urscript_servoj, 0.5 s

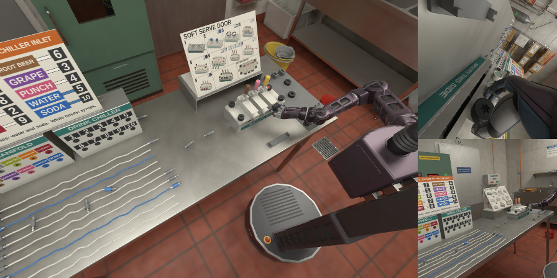R joints 78 30 -110 123 -23 -45 19, 469 91 920, 94 24 -25, -25 97 0, 48, tips 13 9 104, 20 69 105, 5 69 106, -9 35 51, -18 34 47. Torso joints 618. Base. Camera -60 638 1703, 48 -18 -86, -29 -96 4
servoj([1.3552, 0.5261, -1.9239, 2.1531, -0.4017, -0.7823, 0.3281])
rq_move(104)
set_thumb([0.013, 0.009, 0.104])
set_index([0.020, 0.069, 0.105])
set_middle([0.005, 0.069, 0.106])
set_ring([-0.009, 0.035, 0.051])
set_little([-0.018, 0.034, 0.047])
set_torso([0.618])
set_base([0.000, 0.000, 0.0000])

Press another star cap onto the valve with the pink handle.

servoj([1.5588, 0.6088, -1.8850, 2.3342, -0.0707, -0.8427, 0.3615])
rq_move(84)
set_thumb([0.013, 0.006, 0.104])
set_index([0.020, 0.073, 0.105])
set_middle([0.005, 0.073, 0.106])
set_ring([-0.008, 0.034, 0.055])
set_little([-0.017, 0.032, 0.049])
set_torso([0.617])
